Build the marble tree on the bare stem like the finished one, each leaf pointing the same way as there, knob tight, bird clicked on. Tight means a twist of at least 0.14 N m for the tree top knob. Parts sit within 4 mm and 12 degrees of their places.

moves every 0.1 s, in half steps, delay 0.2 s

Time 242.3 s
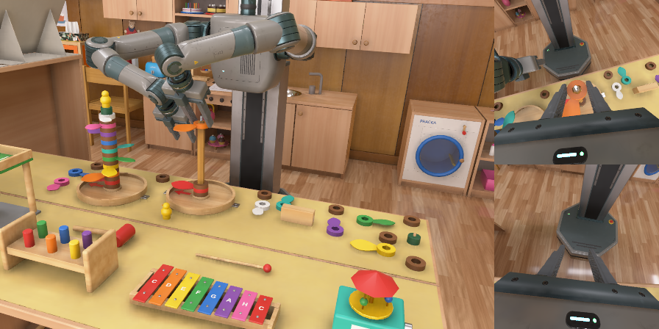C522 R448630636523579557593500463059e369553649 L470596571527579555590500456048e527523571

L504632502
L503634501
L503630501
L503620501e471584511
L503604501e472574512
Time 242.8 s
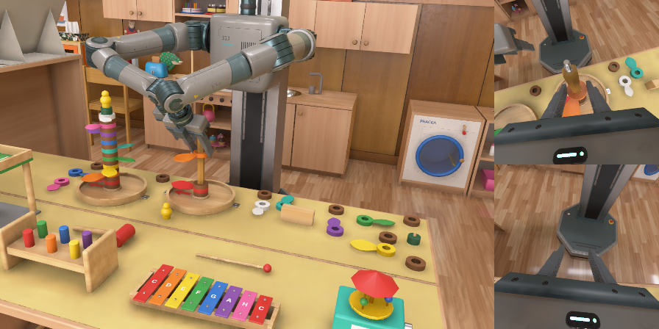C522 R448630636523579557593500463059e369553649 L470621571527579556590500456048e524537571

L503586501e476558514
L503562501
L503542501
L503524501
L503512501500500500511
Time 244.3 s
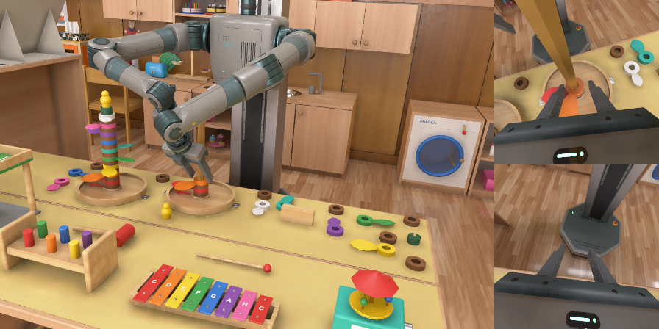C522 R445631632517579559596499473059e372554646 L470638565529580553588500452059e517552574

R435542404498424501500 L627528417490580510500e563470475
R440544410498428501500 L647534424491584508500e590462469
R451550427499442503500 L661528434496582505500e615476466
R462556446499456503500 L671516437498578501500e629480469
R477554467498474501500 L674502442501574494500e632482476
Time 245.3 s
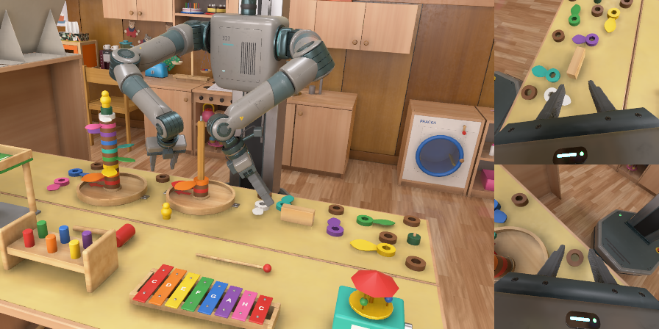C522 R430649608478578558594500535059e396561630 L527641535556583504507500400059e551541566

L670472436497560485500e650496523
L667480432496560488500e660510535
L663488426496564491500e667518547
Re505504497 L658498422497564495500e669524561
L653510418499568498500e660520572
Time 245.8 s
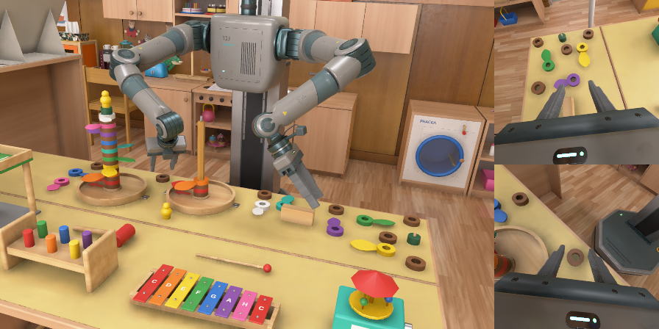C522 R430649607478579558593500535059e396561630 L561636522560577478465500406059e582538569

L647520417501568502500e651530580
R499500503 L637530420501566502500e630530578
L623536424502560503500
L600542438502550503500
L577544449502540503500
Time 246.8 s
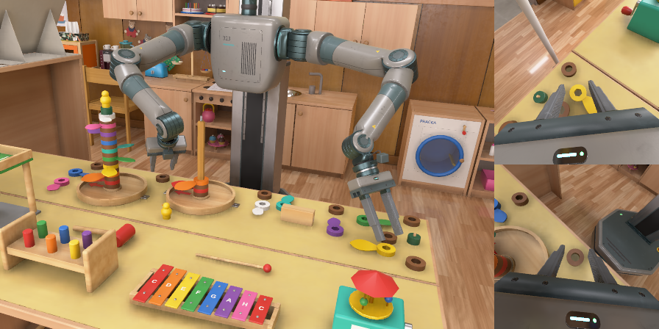C522 R430649608478579558594500535059e396561630 L604648497531579447413500450059e624547590

hold
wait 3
L496496501
hold
hold
hold
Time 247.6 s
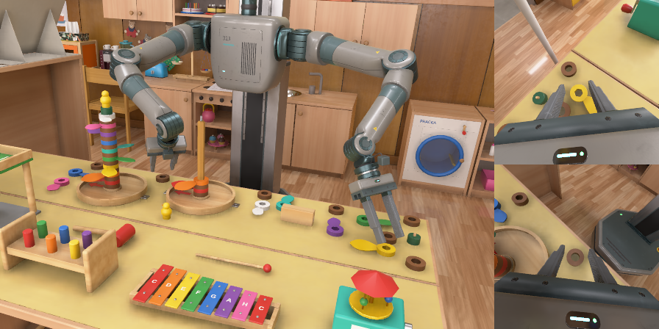C522 R430649608478579558594500535059e396561630 L605649497530579447413500451059e624547590

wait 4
R498516501
R500532500
R501542502
R499540503 L498496501
R499530503
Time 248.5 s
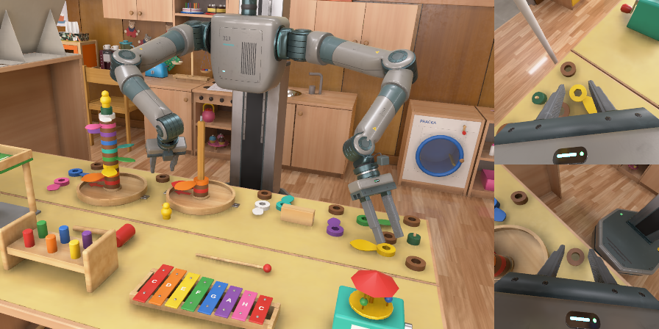C522 R430651607478578558594500535059e397562630 L604649496530579446413500451059e624547590

R498520501
R498510501
R499506503497498499460
R499500503499498498460
R499498503500500500490
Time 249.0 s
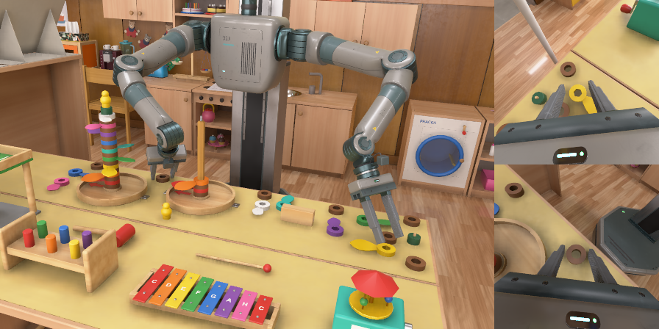C522 R430657607478578558594500535059e399566630 L604649496530579446413500451059e624547590

R499496503500500500490
R501494502500500500490
R500484500500502500500
R502468499500506500500 L499496503
R508438494500516500500
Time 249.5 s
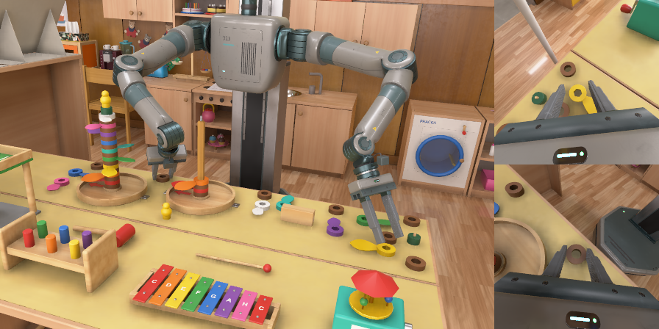C522 R430657607478579558593500536049e398566630 L604649496530579447413500451059e624547590

R518406487500530500500
R528376478500548500500
R539356468500562500500
R546348461500572500500e480430502
R552346456500578500500e479428505
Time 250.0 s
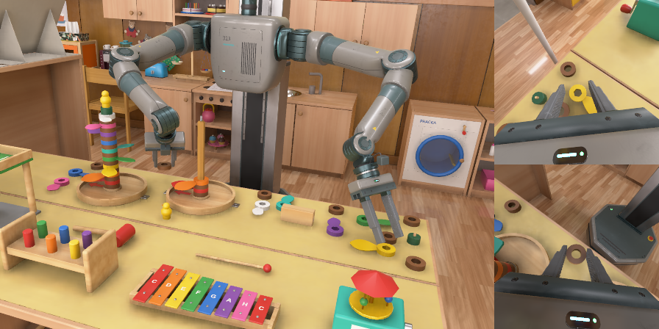C522 R433642605488579560598501518049e395560630 L604649496530579446413500451059e624547590

R556348454502580499500e482428505
R559348449501580497500
R562348445501578497500
R564348441501576497500
R569352438502570499500
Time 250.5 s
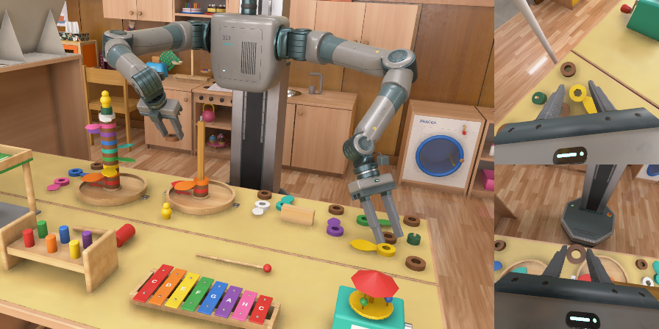C522 R444611595521579557594501465049e390545631 L604649496530579447413500451059e624547590

R572362433502564499500e518432495
R576380430500552500500
R576402430499542498500
R574436431499532498500
R566470437499522498500
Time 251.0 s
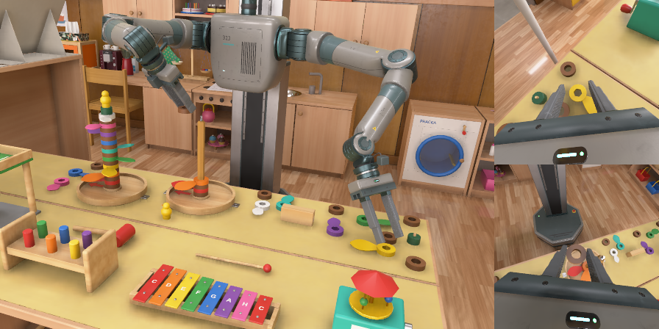C522 R458584581544579543569501427049e391531631 L604649496530579447413500451059e624547590

R552504452
R536526468500506500500
R519534485
R508528494
R502518499
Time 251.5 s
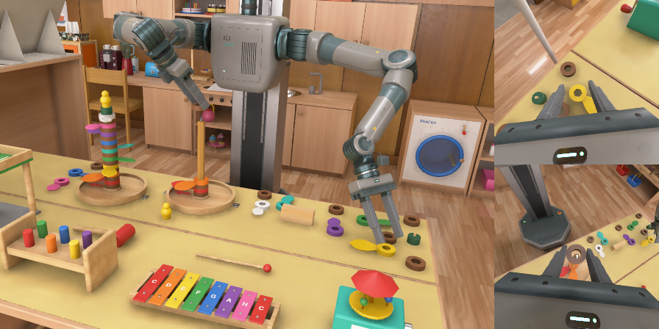C522 R470581570549579537559501420049e403529625 L604649496530579447413500451059e624547590

hold
hold
hold
hold
hold
hold
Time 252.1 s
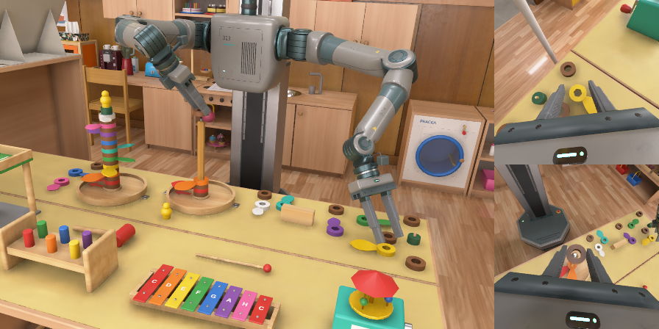C522 R470584570549579537559500419049e404531624 L604649496530579447413500451059e624547590

R498498504
R496496505
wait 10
R502508506 L499514503
R503516508 L499530503
R503524508 L499542503
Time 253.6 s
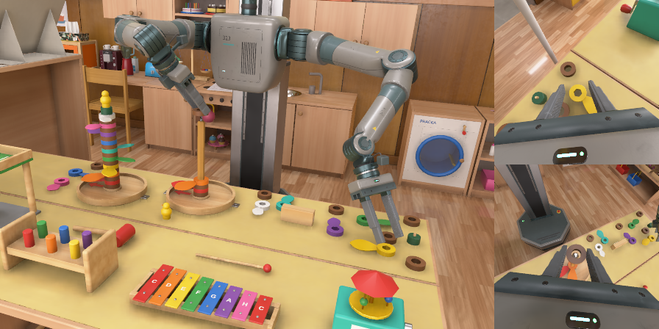C522 R470584570549579537559500419049e404531624 L604649496530579446413500451059e624547590

R502526503 L499540503
R501526504 L499528503
R499526503 L499518503
R499538503e504520499 L499508503
R499552503e506526498 L499502503500500500460
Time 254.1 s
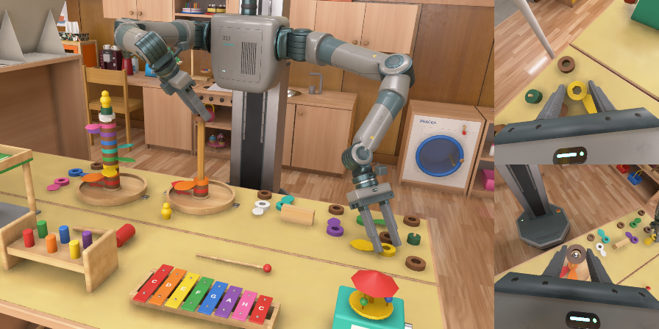C522 R471589570549579537559501419049e403533624 L604657496530579447413500451059e622550589

R499580503 L499498503500500500460
R499606503 L499496503500500500460
R499626503 L499494503500500500490
R499638503497502499500 L499490503500500500490
R499638503 L496480505500498500490e499490498
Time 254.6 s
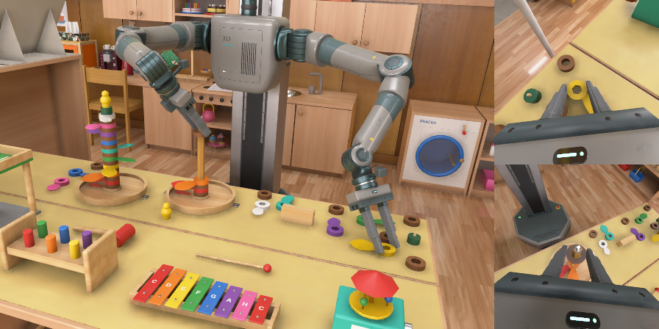C522 R471604570550579537559501419049e403540624 L604658497530579447413500451048e621551588

R499634503 L492464513498496501500e502482499
R499616503498500501500 L480438531498488501500
R499596503 L466414553500478500500
R498572504 L446394577500466500500
R498550504 L433386596502456499500
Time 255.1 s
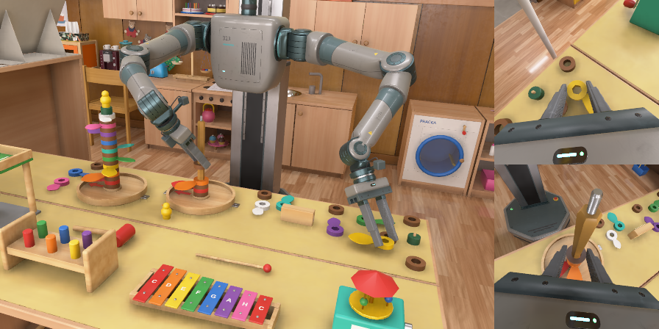C522 R471630570550579536559500419049e406556624 L602651499532579447415499448048e623549589

R498526501 L422384608502450499500
R499512503500500500510 L416386614502448499500
R499502503 L410390616502446499500e445464460
R499496503 L406392617501444497500e432460452
L399394614501442497500e415460445
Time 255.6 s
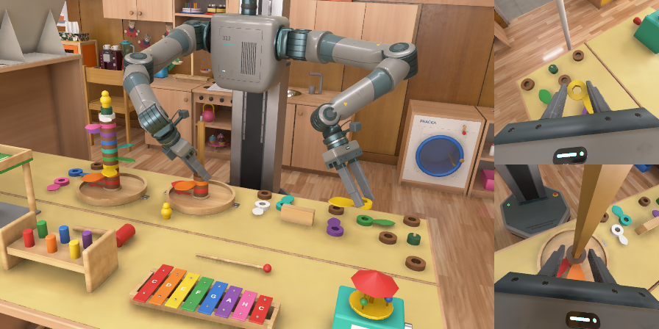C522 R470639570550579536559500419059e409562624 L588630518545579459434499425048e623541589

R498492501 L395396612502440499500e408456445
R489482495 L388396609502440499500e387434442
R478466489 L383398605503440498500e373402447
R457438484500504500500 L377400600503438498500e359386454
R440412483500508500500 L371402595502436499500e354388465
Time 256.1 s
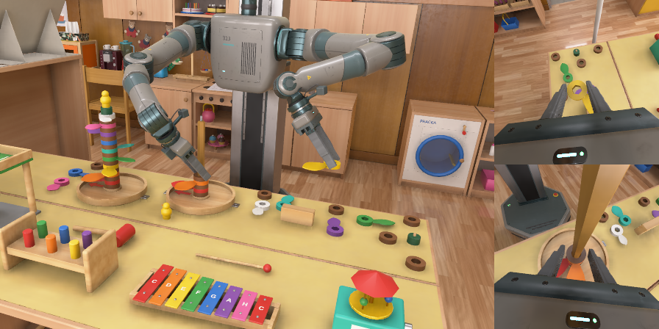C522 R470637570550579536559500419059e409562624 L568610540558579480469499405048e609532580

R424382496500516500500 L363404590502434499500e354400475
R420366514500524500500 L356410583500434500500e352406486
R425364543500534500500e358412572 L352418574500436500500e357430490
R435374567499542498500 L349426566500438500500e365452494
R452404589500550500500 L345436557500438500500e370474495
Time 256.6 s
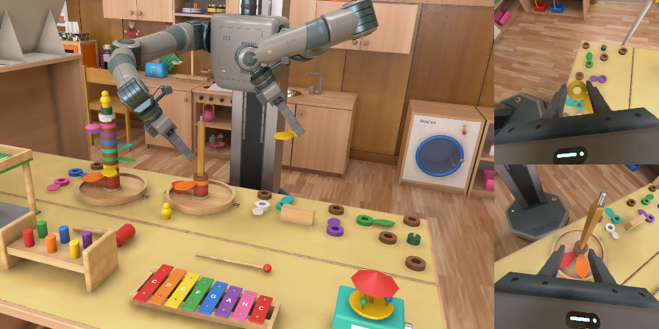C522 R457618568553579531551500414059e399551627 L541591558561579507512500401048e581511573

R471440605500556500500 L341444547500438500500e371488497
R497494612502558499500 L333454540501436502500e368498499
R523548613501558497500 L328462532501436502500e366508503
R542590602501552497500 L330474525501438502500e368518506
R551608587501546497500 L337484518500442500500e375528509
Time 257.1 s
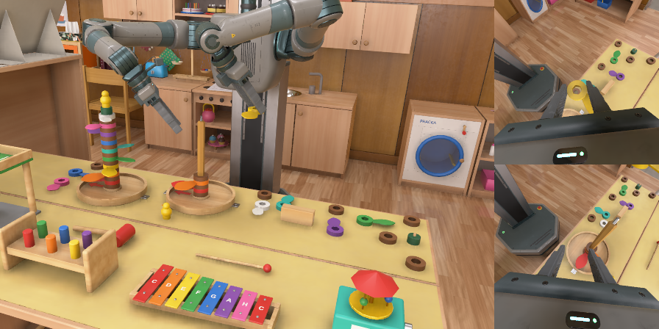C522 R449604586559580510517500401059e368537649 L509579567552579532553500415048e555504572

R551602569501536497500 L353496512498448501500e388534510
R545590554501526497500 L371508507498454501500e404544509
R536568538501518497500 L397520503498462501500e423550505
R525550526501512497500 L422530503499472503500
R516528516 L450532501499480503500
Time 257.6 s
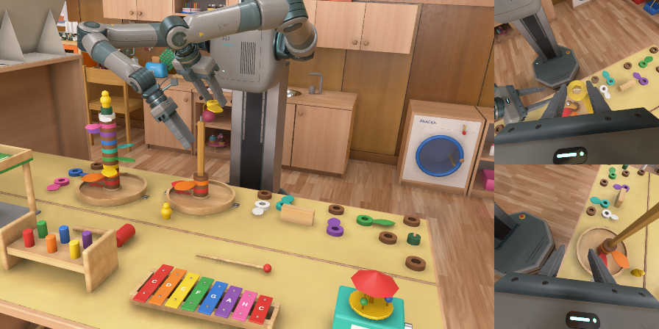C522 R458624601561579493489500401059e359541660 L478577570537579550581500441048e531508574

R508514509 L472530502
L488522501500494500500
hold
hold
hold
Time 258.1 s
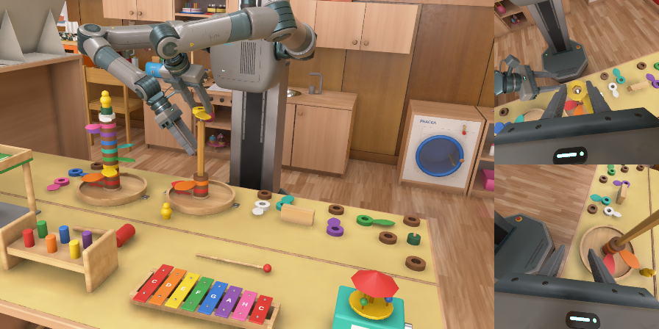C522 R461629604561578490485500401059e359543660 L469583570530579554587500450048e524515574

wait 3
R504500499 L504500502
L506500501
hold
hold
R503498501
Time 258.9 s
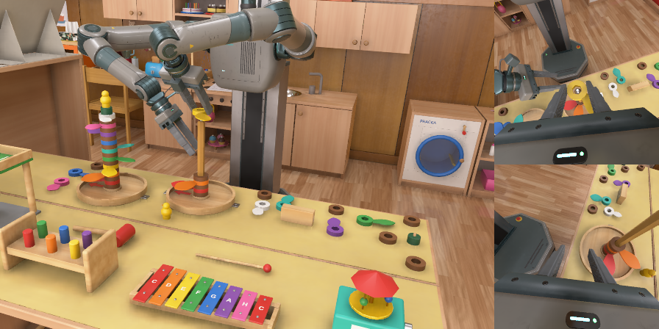C522 R461630603561579490485500401059e359544660 L470584570531579554587500451048e523516574

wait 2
L505506507
L504514509
L504522509
L503524505
L502526503
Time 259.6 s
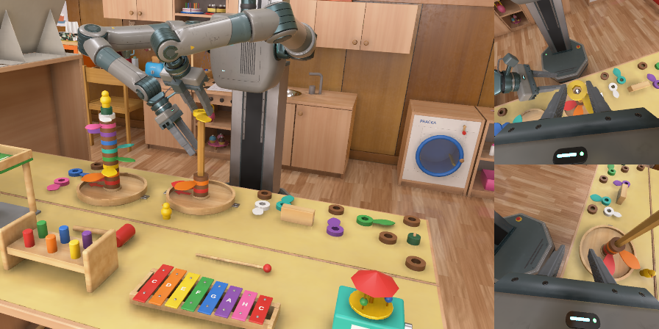C522 R461630603561579490485500401059e359544660 L470585571530579554587500451048e524516574

L501528502
L501534502
L503546501e489528498
L503572501e489540498
L504596502e485556496
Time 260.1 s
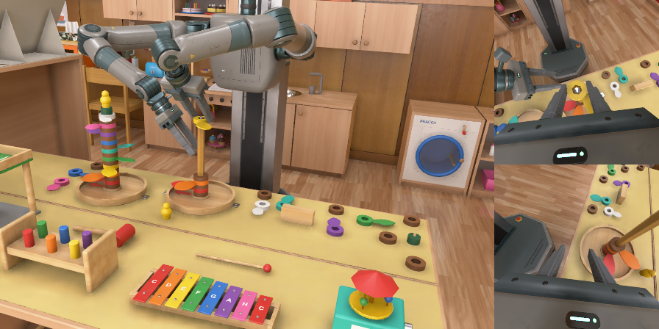C522 R461630603561579490485500401059e359544660 L470591571530579554587500451048e524519573

L501618502498500501500e482572495
L501630502e478586496
L501632502e478588500
L501626502e475586503
L501610502e475580505
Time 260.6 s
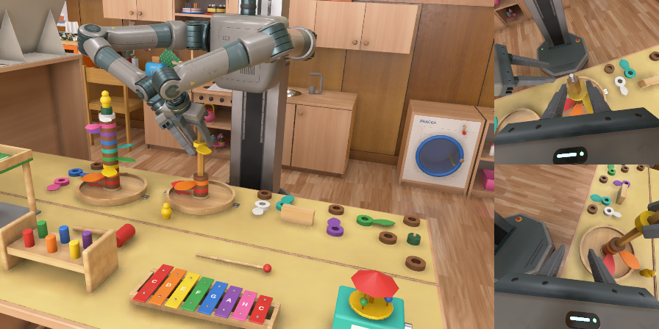C522 R461630603561579490485500401059e359544660 L470613571530579554587500451048e522530572

L504592502e480568506
L501566502e480554506
L501546502e486536507
L501524502
L502512503500500500511
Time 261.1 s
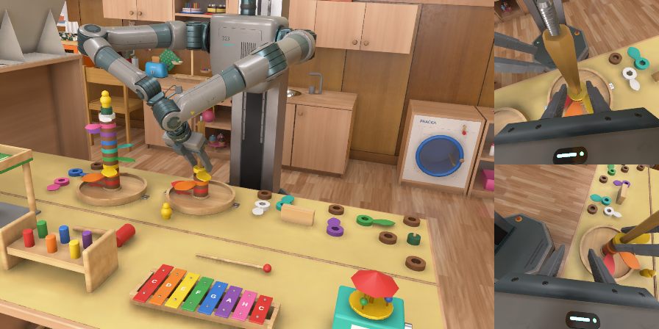C522 R461630603561579490485500401059e359544660 L470633571530579554587500451048e519544573

hold
R504498502 L503496501
R517500503
R535504505 L502490499
R571510507 L498482490
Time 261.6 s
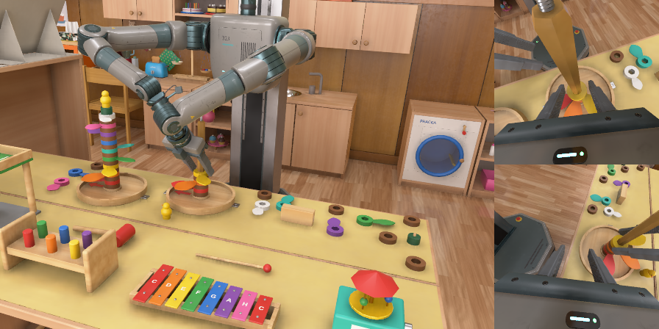C522 R461630603561579490485500401059e359544660 L470635571531579554587500451059e518547573

R603514509 L494470477498496501500
R636520503e592492397 L503454459497482502500
R657524495e614500387 L519444443495464503500e539474483
R666526480 L550450439494444502500e596464470
R668526461 L574464446492430503500e651472461
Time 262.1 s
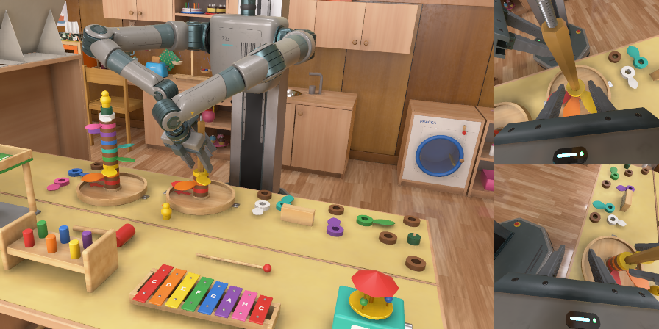C522 R478633604561579491485500401059e368543649 L469630567527579554589500455059e518545573

R658528436 L596484460491422501500e692480464
R648528419 L609496468490418502500e714482475
R627530407498502501500 L618504474490416500500e711476492
R607530406 L624510479490416500500
R581538417 L631516482492416498500
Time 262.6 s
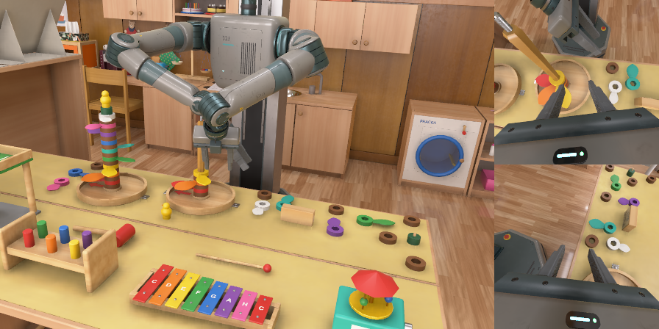C522 R510639593561579491485500401059e395547628 L486625557498583555600500503059e547538566

R556544434 L638520482491416497500
R531542457 L647520480492418496500e698508557
R513536476 L656522479494422495500e688510571
R505522489 L662522477494428495500e672512580
L667524477495432493500
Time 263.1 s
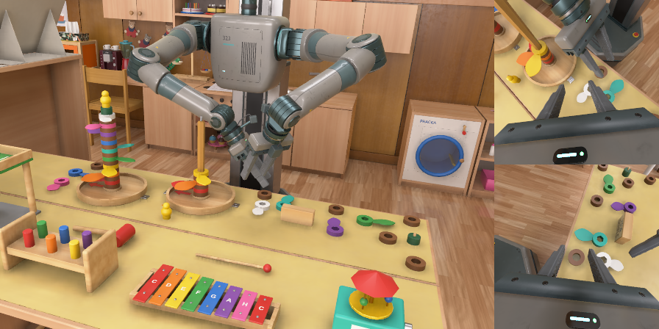C522 R525647579560579491485500401059e414558621 L514629552471587540581500558059e590535572

L668524476495440493500e640524590
L671524476495446493500
L672524478497456495500
L672524478498462494500
L672526478499470496500
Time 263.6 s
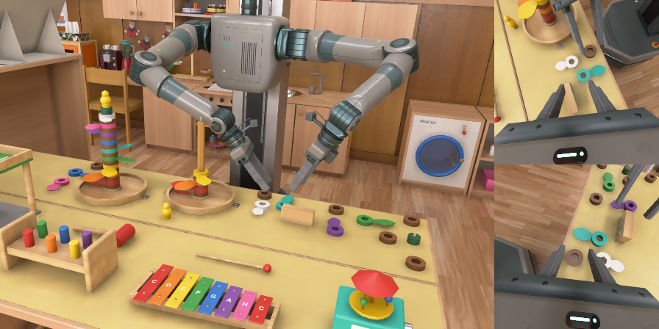C522 R525649578561579490484500401059e416561621 L548635547460589521548500588059e623538589

L670528479499476496500
L660532481498482497500e539512541
R499498503 L644536483499488498500
L619538485499492498500
L592542489
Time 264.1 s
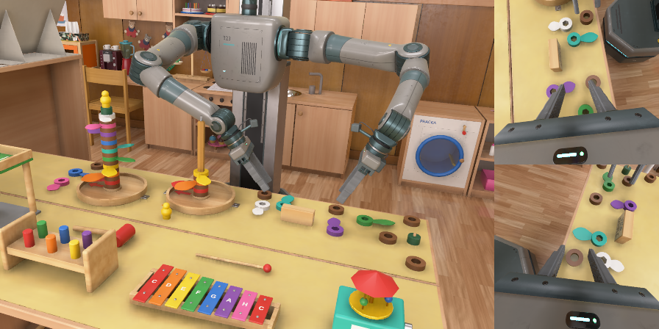C522 R525649578561579490484500401059e416561621 L582641542459590513530500595059e638542604

L561538494
L535534498
hold
L506510501
hold
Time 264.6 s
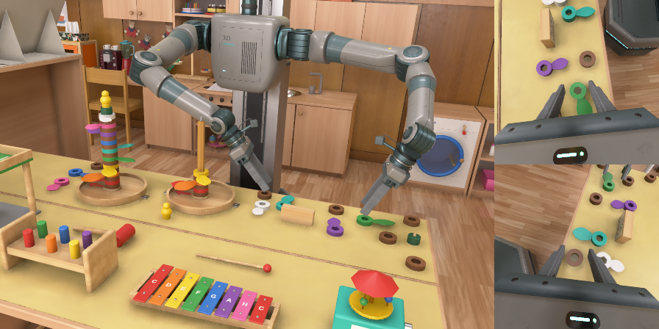C522 R525649578561579490484500401059e416561621 L597649540459590512528500596059e639545605

hold
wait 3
R498498504 L497496502
R497496502 L495494503
hold
L497496502
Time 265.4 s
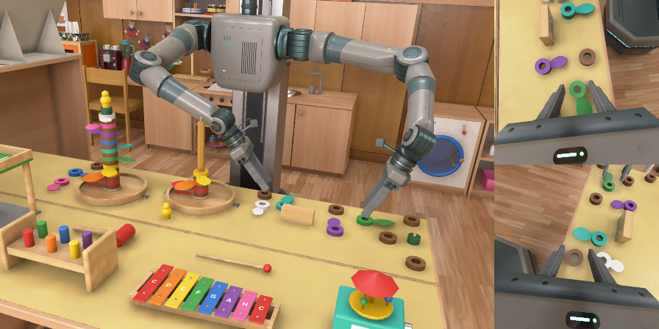C522 R525649578561579490484500401059e416561621 L598650540459590512528500596059e639545605

R499498503
hold
hold
R499516503
R499532503
R499542503
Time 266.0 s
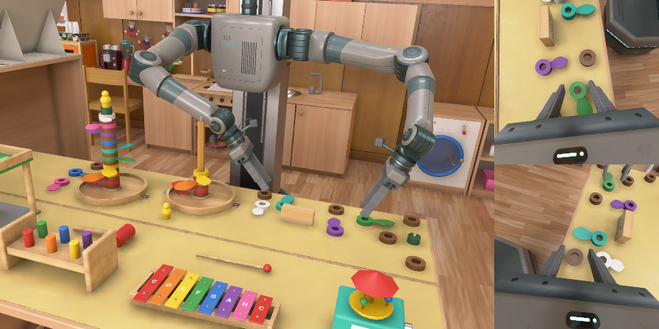C522 R525649578561579490484500401059e415561621 L597650540459590512528500596059e639545605

R499540503
R498530504
R499520503500500500500
R499510503
R499504503500500500460
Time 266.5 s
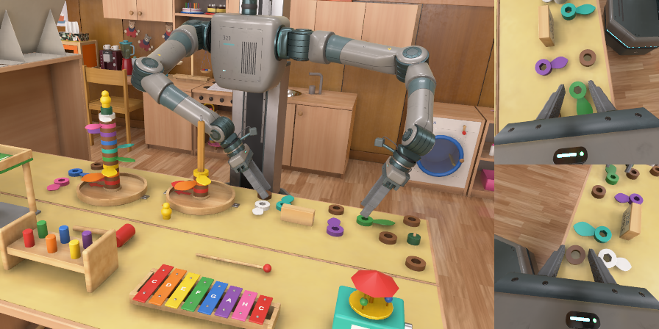C522 R525657578561579490484500401059e416567622 L597650540459590512528500596059e639545605

R499498503500500500460
R499496503500500500460
R499494503500500500490
R498490501500500500490
R498480504500500500490
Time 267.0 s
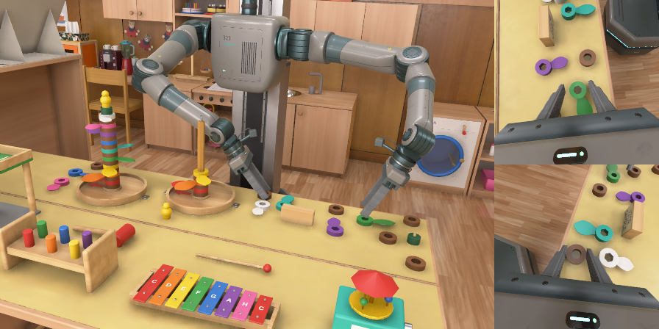C522 R525658578561579491484500401049e417568623 L597650540459590512528500596059e639545605

R494466512
R483440529500498500500
R470414548500496500500
R455390568500494500500
R443378586500494500500
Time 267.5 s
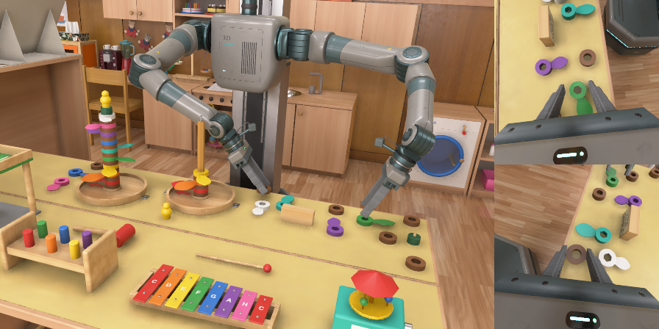C522 R523652580560579491484500401049e415564622 L597650540459590512528500596059e639545605

R434372597500492500500e405394532
R427370602502492499500e403392543
R424370601502490499500e404400552
R421370596502490499500e404402562
R417368587502488499500
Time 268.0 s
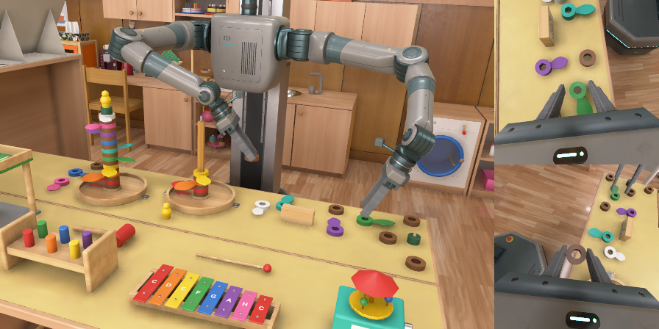C522 R511627597561579492488499401049e398543627 L597650540459590512528500596059e639546605

R414362572502488499500
R409358548500488500500
R407358521501486502500
R406364480501486502500
R411378442502484499500
